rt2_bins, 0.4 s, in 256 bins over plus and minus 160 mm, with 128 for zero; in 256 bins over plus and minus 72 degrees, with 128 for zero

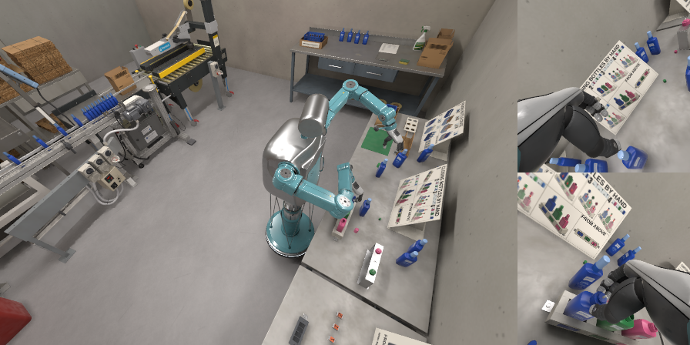R 372 53 146, 0 0 -100, 96 -26 0, 21, tips 16 27 125, 22 65 126, 4 62 126. L 455 382 309, 0 0 -100, -97 26 0, 48, tips 15 -15 124, 21 -78 125, 4 -78 125. Base. Camera 333 -827 1308, -38 51 -77, 85 53 -7

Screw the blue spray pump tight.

0 129 128 128 128 128 180 177 128 124 128 128 132 128 128 134 128 128 128 128 128 128 128 127 128 128 128 128 128 128 128 128 128 128 128 128
